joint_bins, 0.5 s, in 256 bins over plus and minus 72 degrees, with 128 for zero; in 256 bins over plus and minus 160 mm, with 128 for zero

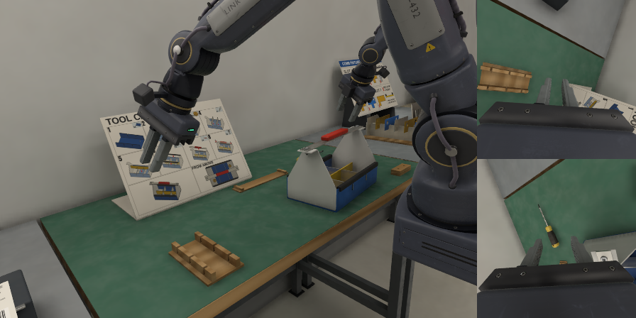R joints -52 31 -52 112 -21 24 -55, 508 -205 1048, 46 -17 -87, -86 19 -48, 54. L joints 13 16 -22 95 -23 30 -95, 479 526 1068, 39 31 -87, 87 18 46, 19. Torso joints 576. Base. Camera -103 781 1253, 74 -60 -30, -65 -76 -6

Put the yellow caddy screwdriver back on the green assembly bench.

130 108 128 138 130 123 124 124 128 128 128 128 128 128 128 45 128 128 128 128
